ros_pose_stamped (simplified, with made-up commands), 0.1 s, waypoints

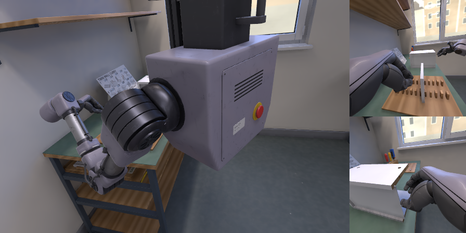R 662 -504 961, 68 20 -71, 42 -90 15, 24, tips 15 27 124, 22 67 125, 5 66 125, -11 40 66, -27 38 59. L 583 98 1057, -3 -66 -75, -76 50 -42, 0, tips 14 -39 123, 21 -48 125, 5 -50 124, -11 -51 122, -37 -88 109. Base. Camera -274 383 1417, 67 -57 -47, -69 -72 -11
right_pose: {position: {x: 0.6625, y: -0.5039, z: 0.9610}, orientation: {x: -0.895, y: -0.228, z: -0.383, w: 0.012}}
right_gripper: {position: 0.0243}
right_thumb: {thumb_x: 0.0154, thumb_y: 0.0272, thumb_z: 0.1240}
right_index: {index_x: 0.0222, index_y: 0.0665, index_z: 0.1248}
right_middle: {middle_x: 0.0050, middle_y: 0.0664, middle_z: 0.1252}
right_ring: {ring_x: -0.0113, ring_y: 0.0400, ring_z: 0.0657}
right_little: {little_x: -0.0271, little_y: 0.0378, little_z: 0.0595}
left_pose: {position: {x: 0.5834, y: 0.0979, z: 1.0573}, orientation: {x: 0.387, y: -0.852, z: 0.316, w: 0.158}}
left_gripper: {position: 0.0000}
left_thumb: {thumb_x: 0.0137, thumb_y: -0.0385, thumb_z: 0.1233}
left_index: {index_x: 0.0205, index_y: -0.0483, index_z: 0.1249}
left_middle: {middle_x: 0.0050, middle_y: -0.0498, middle_z: 0.1245}
left_ring: {ring_x: -0.0111, ring_y: -0.0506, ring_z: 0.1216}
left_little: {little_x: -0.0367, little_y: -0.0880, little_z: 0.1094}
base: {forward: 0.0000, left: 0.0000, turn_left: 0.000}

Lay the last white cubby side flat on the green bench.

right_pose: {position: {x: 0.6604, y: -0.5051, z: 0.9624}, orientation: {x: -0.895, y: -0.228, z: -0.383, w: 0.012}}
right_gripper: {position: 0.0247}
right_thumb: {thumb_x: 0.0153, thumb_y: 0.0273, thumb_z: 0.1240}
right_index: {index_x: 0.0223, index_y: 0.0664, index_z: 0.1249}
right_middle: {middle_x: 0.0050, middle_y: 0.0665, middle_z: 0.1251}
right_ring: {ring_x: -0.0114, ring_y: 0.0400, ring_z: 0.0658}
right_little: {little_x: -0.0271, little_y: 0.0377, little_z: 0.0591}
left_pose: {position: {x: 0.5838, y: 0.0981, z: 1.0564}, orientation: {x: 0.388, y: -0.853, z: 0.315, w: 0.151}}
left_thumb: {thumb_x: 0.0149, thumb_y: -0.0415, thumb_z: 0.1226}
left_index: {index_x: 0.0205, index_y: -0.0501, index_z: 0.1248}
left_middle: {middle_x: 0.0050, middle_y: -0.0487, middle_z: 0.1246}
left_ring: {ring_x: -0.0115, ring_y: -0.0505, ring_z: 0.1216}
left_little: {little_x: -0.0370, little_y: -0.0883, little_z: 0.1093}
base: {forward: -0.0001, left: 0.0002, turn_left: 0.000}
